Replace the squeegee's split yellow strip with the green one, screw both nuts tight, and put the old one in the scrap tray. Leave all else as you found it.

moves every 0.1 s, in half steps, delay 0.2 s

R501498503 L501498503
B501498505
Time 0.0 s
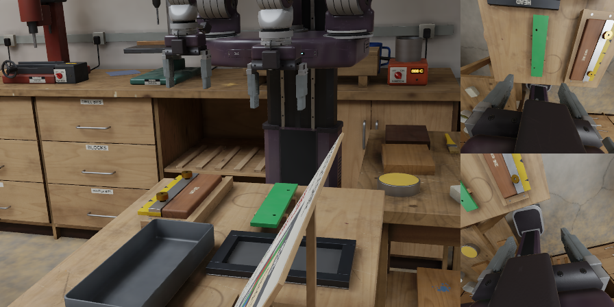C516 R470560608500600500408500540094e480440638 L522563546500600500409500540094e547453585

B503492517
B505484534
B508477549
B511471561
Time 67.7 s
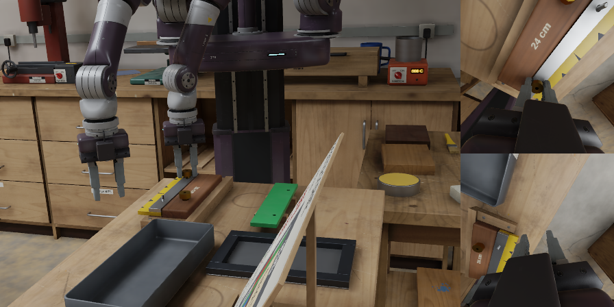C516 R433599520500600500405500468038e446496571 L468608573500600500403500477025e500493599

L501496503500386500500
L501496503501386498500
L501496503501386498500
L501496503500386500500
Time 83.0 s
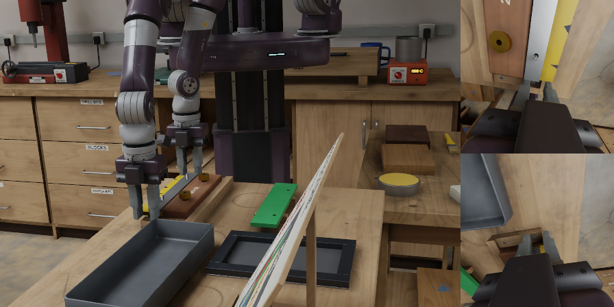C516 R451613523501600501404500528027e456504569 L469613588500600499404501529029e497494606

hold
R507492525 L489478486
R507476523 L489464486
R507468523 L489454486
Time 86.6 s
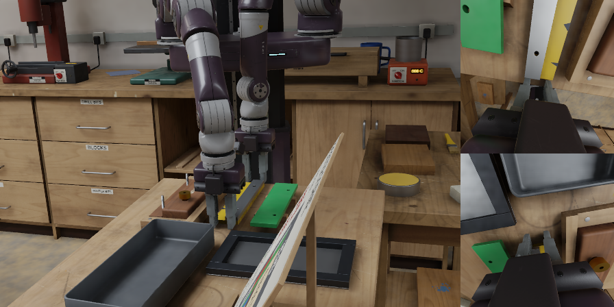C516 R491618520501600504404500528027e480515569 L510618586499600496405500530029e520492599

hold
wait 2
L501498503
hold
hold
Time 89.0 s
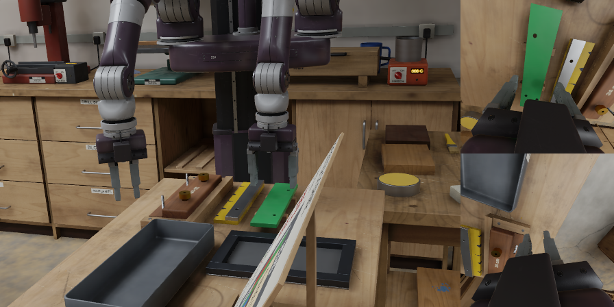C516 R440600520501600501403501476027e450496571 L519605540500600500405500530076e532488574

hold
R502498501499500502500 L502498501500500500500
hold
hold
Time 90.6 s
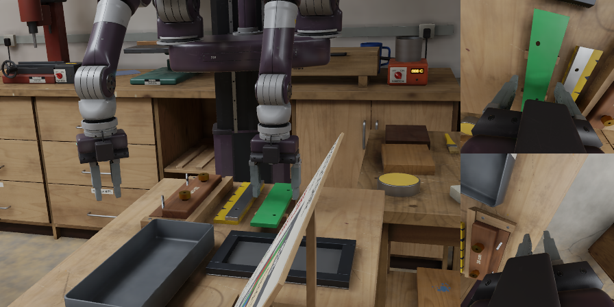C516 R433599519500600500405500468027e446496571 L519611538500600501404500530076e532493573

L501508503
hold
hold
L501498503500500500480
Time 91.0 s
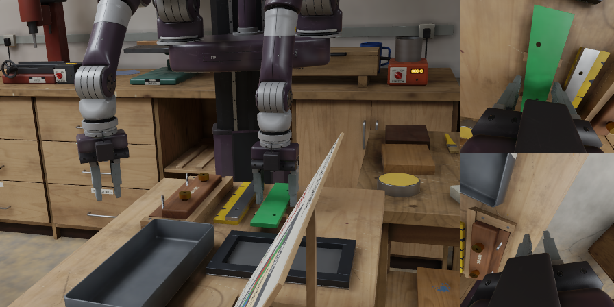C516 R433599520500600500405500468027e446496571 L519614538500600500404500530064e532497572

hold
hold
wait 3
L502474501
L501452503
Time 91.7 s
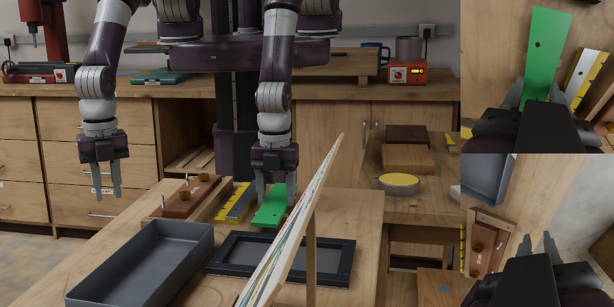C516 R433599520500600500405500468027e446496571 L519614538500600500404500530053e532497572

L492438503
L478442510
L450458519
L422478529
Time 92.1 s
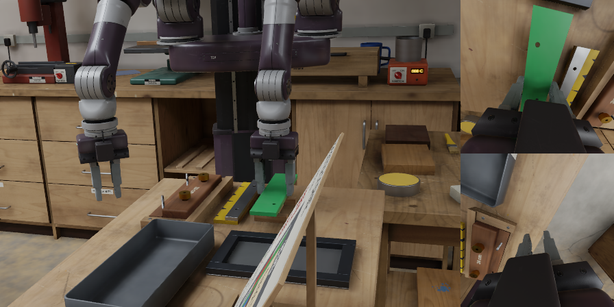C516 R433599519500600500405500468027e446496571 L519607538500600500404500530053e532490573

L403492531
L398496532
L398498533
L400498534
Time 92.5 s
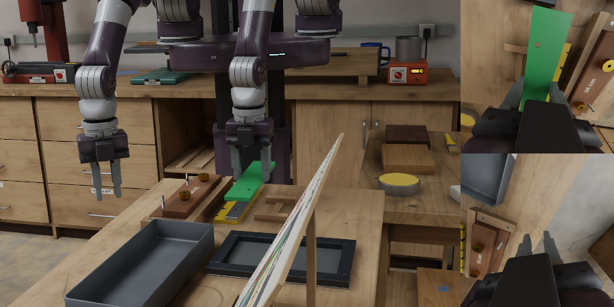C516 R433599520500600500405500468027e446496571 L504601543501600500404501529053e523487578

L400498534
L398498533
L400500534
L405502532
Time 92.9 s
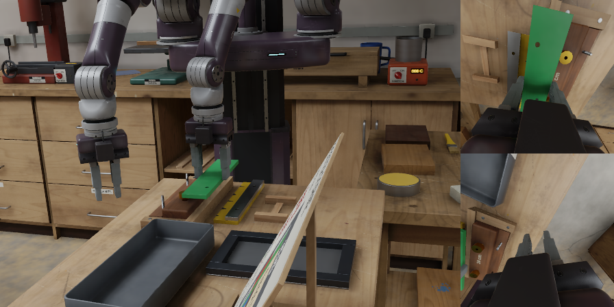C516 R433599520500600500405500468027e446496571 L482601549501600500404501529053e510491585

L422508527
L445514520
L473510512
hold
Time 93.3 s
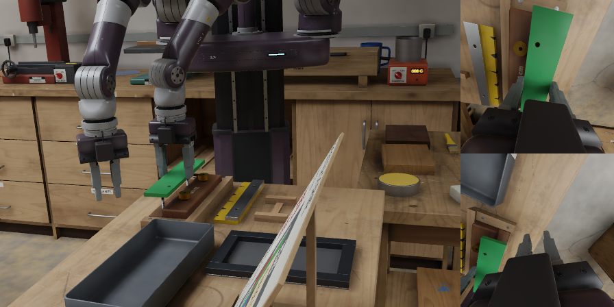C516 R433599520500600500405500468027e446496571 L462602555501600500404501530053e501499591

hold
hold
hold
hold
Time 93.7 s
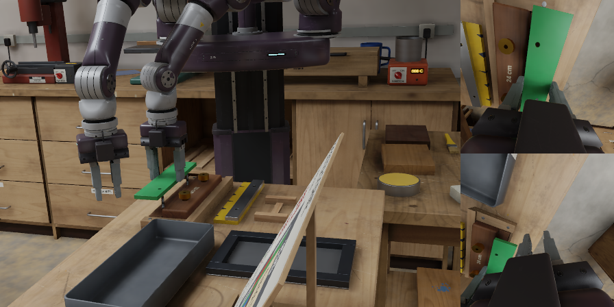C516 R433599519500600500405500468027e446496571 L459604557500600500404500530053e499502592

hold
L502498501
L505500498
L507504499
L506506501
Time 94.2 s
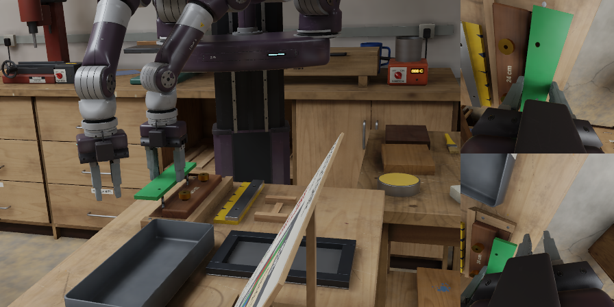C516 R433599520500600500405500468027e446496571 L458604557500600500404500530053e499502592

L504508502
L502508501
L503496503
hold
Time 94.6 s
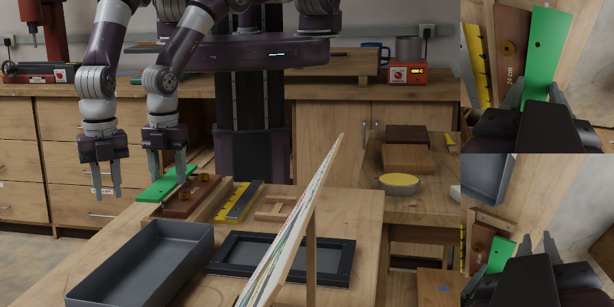C516 R433599520500600500405500468027e446496571 L459605556500600500404500530053e500503592

hold
L502498501
hold
hold
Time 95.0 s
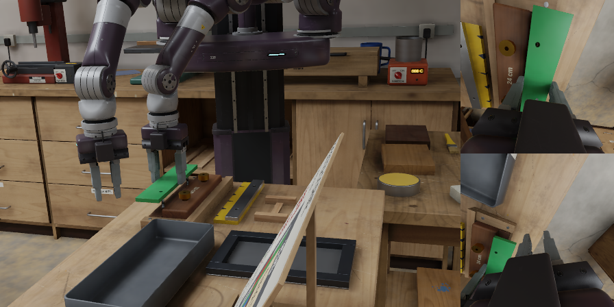C516 R433599519500600500405500468027e446497571 L459605556500600500404500530053e500503592

hold
L503500503
L503502503
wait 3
L501502503
hold
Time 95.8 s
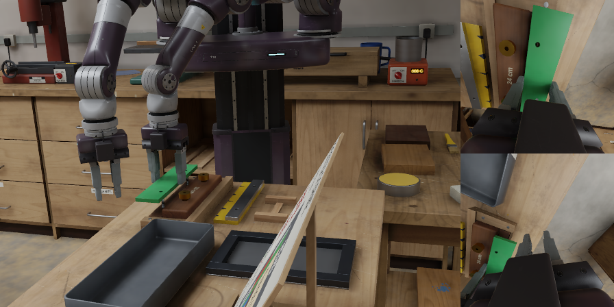C516 R433599520500600500405500468027e446496571 L459605556500600500405500530053e499503592

L502502505
L503502503
L504502502
hold
L502502501
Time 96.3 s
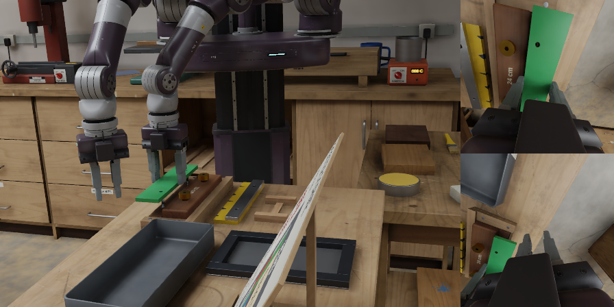C516 R433599520500600500405500468027e446497571 L459605556500600500405500530053e499503592

hold
L500502500
hold
L497502501
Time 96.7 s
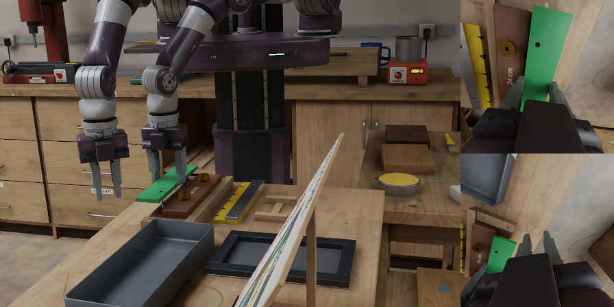C516 R433599520500600500405500468027e446497571 L459605556500600500405500530053e499504592

L498502504
L499502506
hold
L506502507
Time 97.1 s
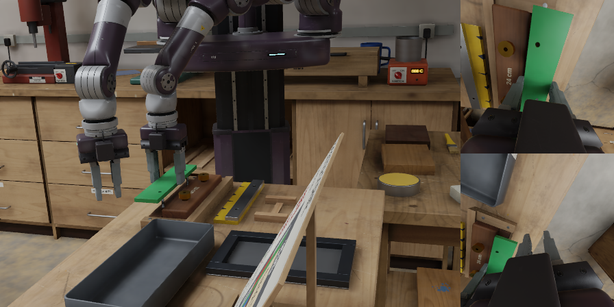C516 R433599520500600500405500468027e446497571 L459605556500600500404500530053e499504592

L509502510
L509502509
L509502504
L506502501
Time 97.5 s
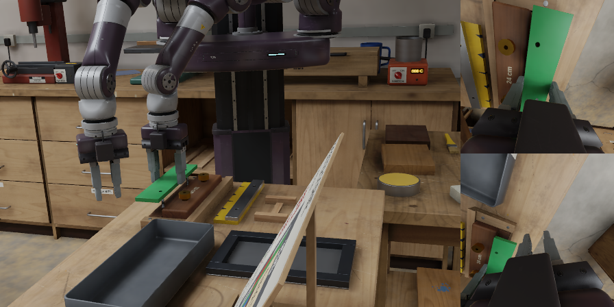C516 R433599520500600500405500468027e446496571 L459605557500600500404500530053e499503592

L507502499
L505502498
L503502497
L502498501
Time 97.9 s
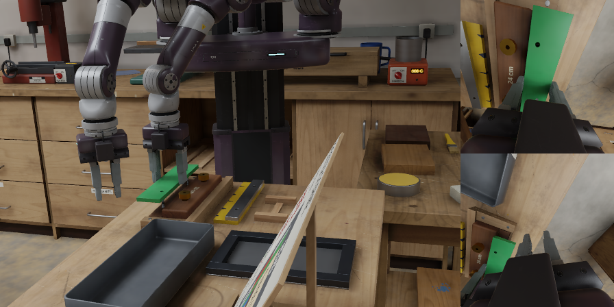C516 R433599520500600500405500468027e446496571 L460605556500600500404500530053e500503592

L502498505
L502500505
L503502503
L502502501
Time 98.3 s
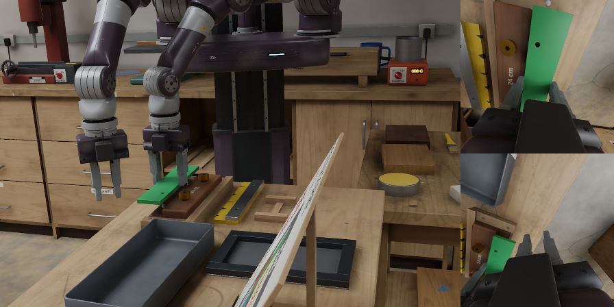C516 R433599520500600500405500468027e446496571 L460606556500600500404500530053e500503592

L502504501
L501502503
L503502503
L503502503
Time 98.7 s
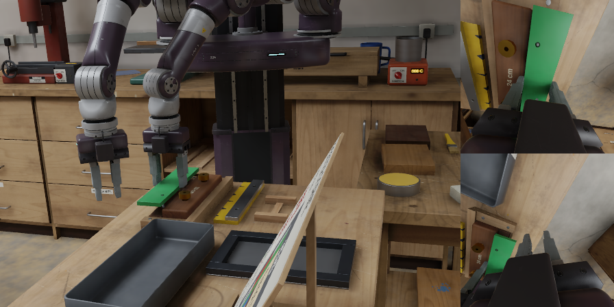C516 R433599520500600500405500468027e446496571 L460607556500600500404500530053e500505592

L503504503
L503504503
L503502503
L502502501
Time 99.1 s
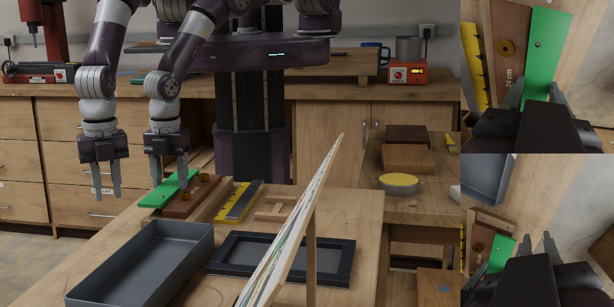C516 R433599520500600500405500468027e446496571 L460609556500600500404500530053e500506592

L502502501
L503502503
L503504503502500501500
hold
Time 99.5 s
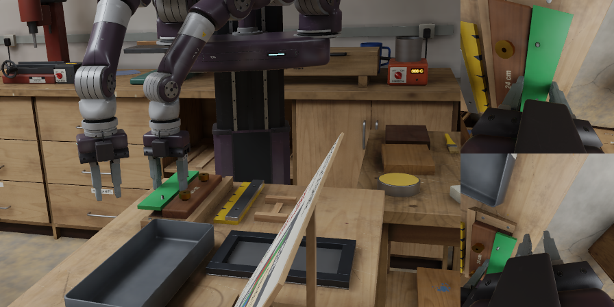C516 R433599520500600500405500468027e446496571 L460609556500600500404500530053e500507592

L503506503
L503506503501500498500
L503504503
L504502502500500500500
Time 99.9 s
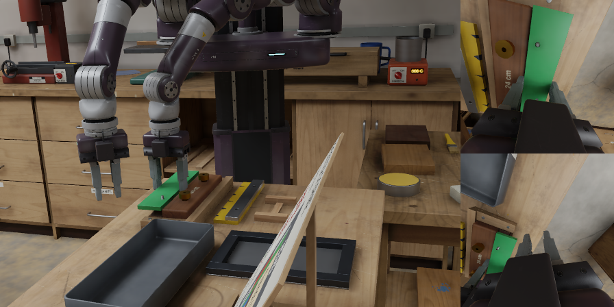C516 R433599520500600500405500468027e446496571 L460609556501600500404500529053e500507592

L505502502500500500500
L505502502499498497500
L501498503500500500500
L501496503
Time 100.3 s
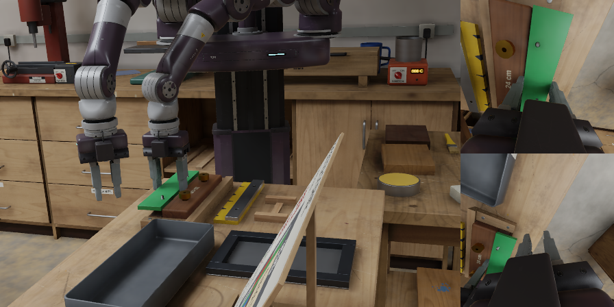C516 R433599520500600500405500468027e446497571 L460609556502600500404502529053e499508592

hold
hold
hold
L502498501500500500510
L502498501500500500504
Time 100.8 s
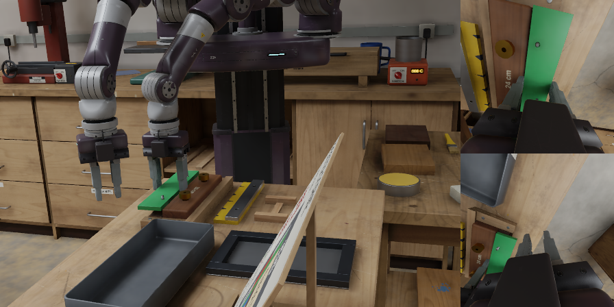C516 R433599519500600500405500468027e446496571 L460609556502600500404502529053e499508592

hold
hold
L503498503
hold
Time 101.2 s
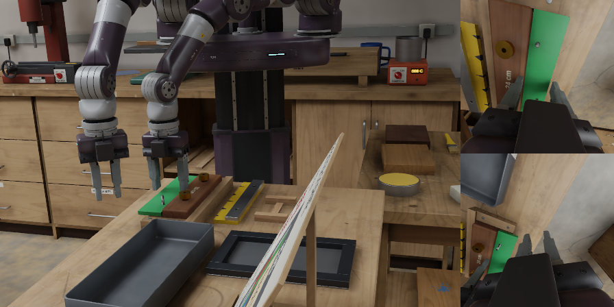C516 R433599520500600500405500468027e446496571 L460609556502600500404502529057e499508592

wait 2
L505474502
L512454503499500502503
L534448506499500502503
R507498505500500500503 L563460511
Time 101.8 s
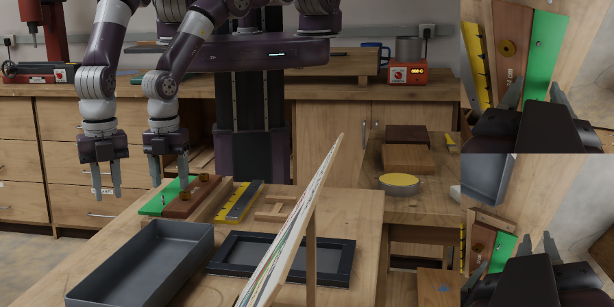C516 R433599519500600500405500468027e446496571 L460606556502600500404502530057e499506592

R523498512500506500500 L588474513
R548498521500512500503 L603486515500500500504
R571498532499516502500 L609490516
R589500542499520502503 L613492517
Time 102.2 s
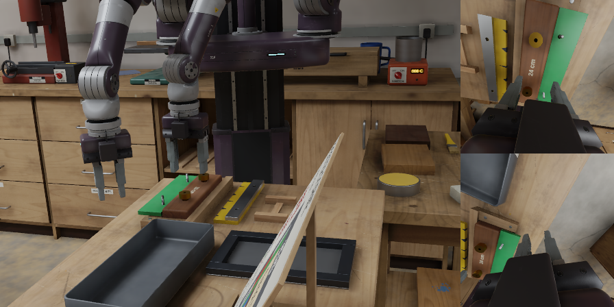C516 R436599521500600500404500471033e447496571 L474600558501600500404501530064e504490591

R598498546500524500500 L613492517
R598498546501524498503 L609494516501500498504
R600500546501524498500 L610494514
R598502546500524500503 L609494516500500500503
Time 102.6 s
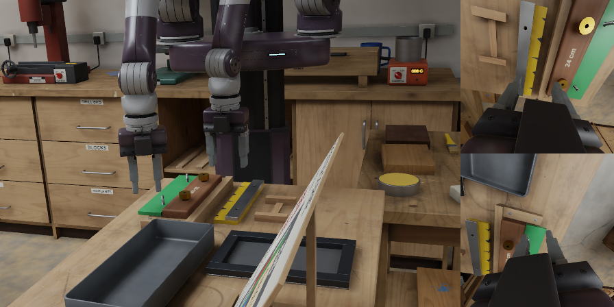C516 R454600529499600499401499486039e457489573 L497598561500600499404500530068e515480588

R598500546500524500500 L609494516
R600500546501524498504 L609494516
R600504546501524498500 L609494516
R598508546501524498503 L609494516501500498504
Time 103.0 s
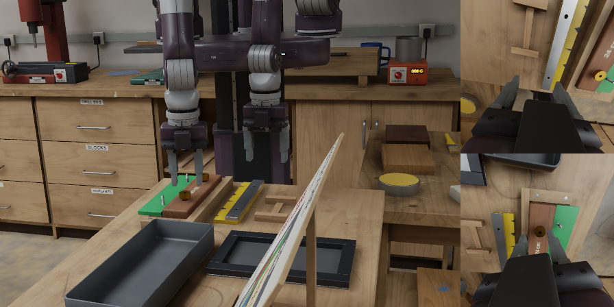C516 R475600538499600499400499503046e470484575 L519597564499600499404500530071e527474585

R594516544501524498500 L604494513
R588524543501522498500 L593494513500500500500
R571526538501518498500 L570494509
R550520526501512498500 L545496507
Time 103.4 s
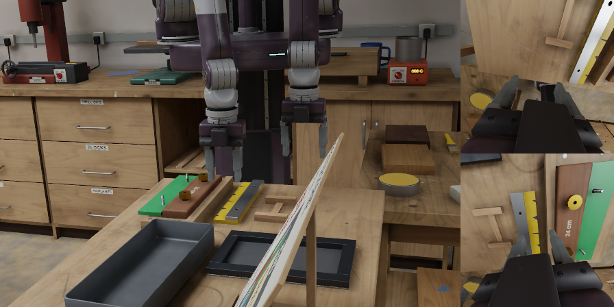C516 R495603548499600500402499521049e484483579 L541596567500600500405500530075e543471582

R524512515501506498500 L518498504
hold
hold
hold
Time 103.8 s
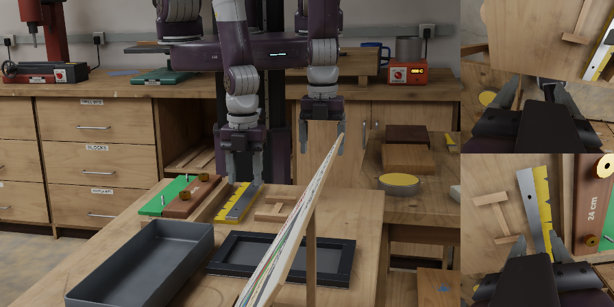C516 R504607552500600500404500528049e492487580 L549596568499600500405499530075e551470582

hold
hold
L501498503
hold
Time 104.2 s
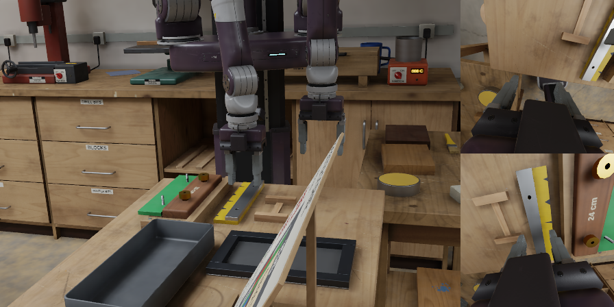C516 R504607552500600500404500528049e492487580 L549596568500600500405500530075e551470581

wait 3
L497498501
R497498501
L497500501
hold
hold
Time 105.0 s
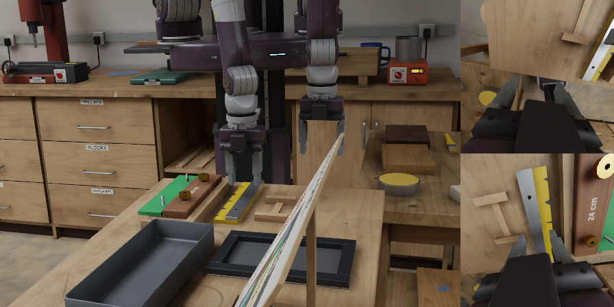C516 R503607552500600500404500528049e492487580 L549596568500600500405500530075e551470581

hold
R502516501499500502489
R503534499
R500538500 L499498502
R500530500
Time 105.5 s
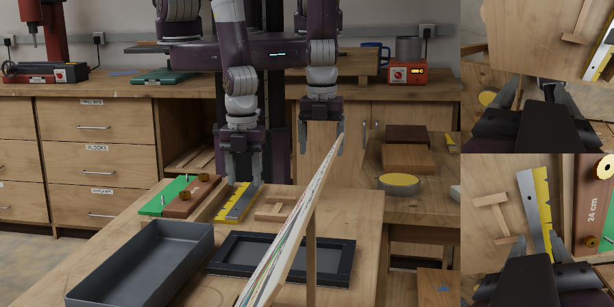C516 R503608552500600500404500528040e492488580 L549596568500600500405500530075e551470581

R499522502
R499516502
R498508504
hold
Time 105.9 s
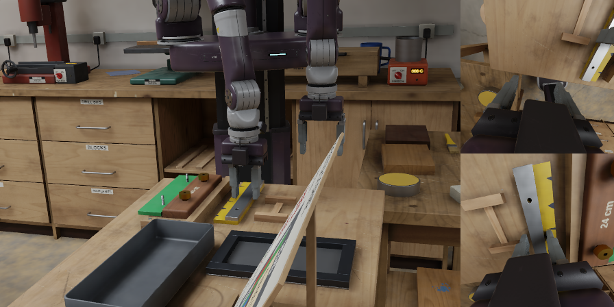C516 R504615551499600500404499528038e493495579 L549596568500600500405500530075e551470581

hold
R499498502500500500480
hold
hold
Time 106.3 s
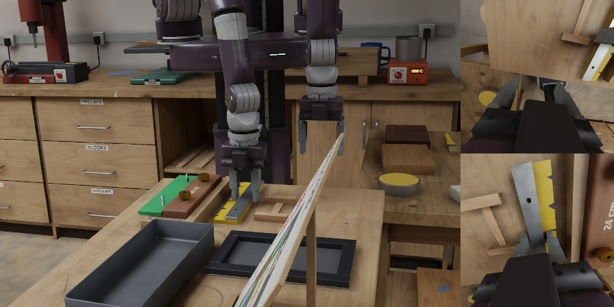C516 R504616552499600500404499528038e493496579 L549596568500600500405500530075e551470581

hold
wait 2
R499474502
R499450502
R495436502
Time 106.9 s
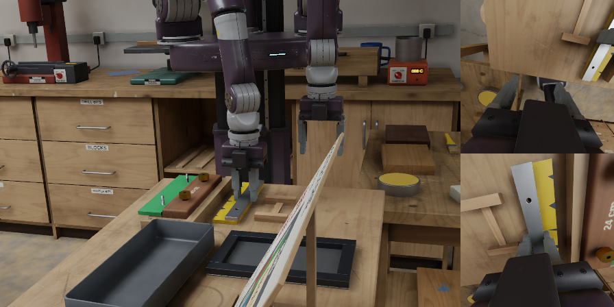C516 R504616552499600500404499528027e493496579 L549596568500600500405500530075e551470581

R483436503
R454452506
R422472509
R398488512
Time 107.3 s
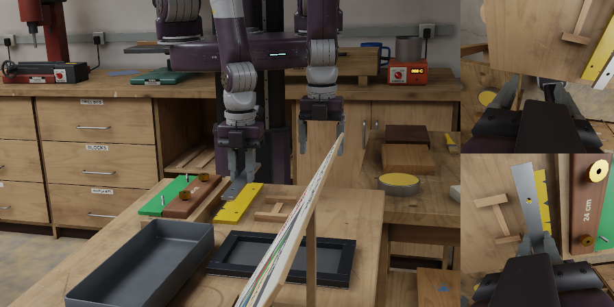C516 R501604552500600499404500528027e491485581 L549596568500600500405500530075e551470581

R387494513
R387500513500502500500
R392502511
R415508510
